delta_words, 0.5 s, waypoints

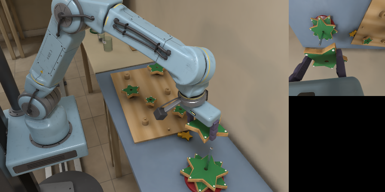R 131 495 497, 13 98 11, -61 -1 79, 68. Camera 719, 0 64 77, 100 0 0

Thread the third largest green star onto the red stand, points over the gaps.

R right 22 up 4 near 25 cw 6 close 4
